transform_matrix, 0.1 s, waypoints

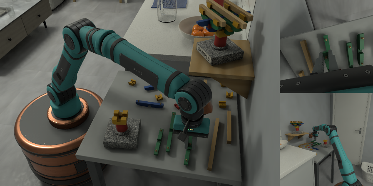R 802 -533 67, 1 0 -100, -99 10 -1, 13. Base. Camera 762 -1138 805, -15 76 -64, 99 14 -7
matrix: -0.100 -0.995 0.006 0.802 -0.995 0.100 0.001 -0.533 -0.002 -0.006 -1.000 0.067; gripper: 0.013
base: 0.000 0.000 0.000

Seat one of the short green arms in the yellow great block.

matrix: -0.115 -0.993 0.006 0.705 -0.993 0.115 0.001 -0.522 -0.002 -0.006 -1.000 0.106; gripper: 0.000
